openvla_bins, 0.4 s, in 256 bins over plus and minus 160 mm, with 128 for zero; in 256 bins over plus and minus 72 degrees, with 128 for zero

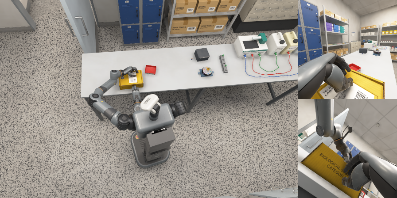R -141 -98 1859, -12 -58 81, -3 -81 -59, 14, tips 17 32 123, 25 62 124, 6 63 125, -13 40 67. L -125 -238 1855, 67 37 65, -45 89 -4, 19, tips 18 -32 122, 25 -68 124, 6 -68 124, -13 -40 67. Base. Camera 2639, 3 -38 -93

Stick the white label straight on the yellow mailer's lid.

128 128 128 128 128 128 40 128 128 128 128 128 128 128 128 128 128 128 128 132 161 115 128 128 128 90 127 133 129 128 128 128 128 128 128 128 128 128 128 128 128
